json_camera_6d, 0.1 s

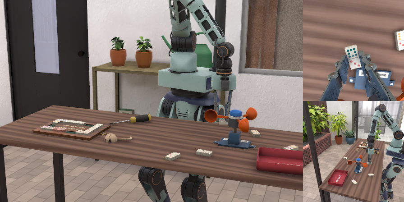R 300 65 1839, 0 97 24, 100 0 0, 27. Base. Camera 590, 0 -97 -24
{"arm": {"position": [0.300, 0.065, 1.839], "rotation": [-0.001, -0.244, 0.970, 1.000, 0.003, 0.002], "gripper": 0.027}, "base": [0.000, 0.000, 0.000]}

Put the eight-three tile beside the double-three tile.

{"arm": {"position": [0.246, 0.066, 1.838], "rotation": [-0.103, -0.247, 0.964, 0.995, -0.018, 0.102], "gripper": 0.000}, "base": [0.000, 0.000, 0.000]}
